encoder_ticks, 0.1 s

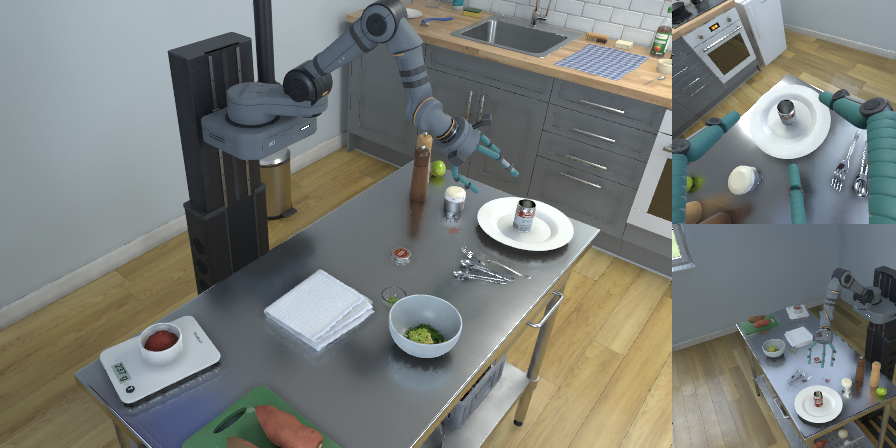R joints -33 20 39 119 114 39 -16, 656 332 199, 48 58 -65, 87 -30 38, 128. Torso joints 918. Base. Camera 1238 -1025 1009, -53 63 -57, 76 65 1
1670,2280,2497,3397,3347,2495,1862,128,918,0,0,2048

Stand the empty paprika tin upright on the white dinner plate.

done
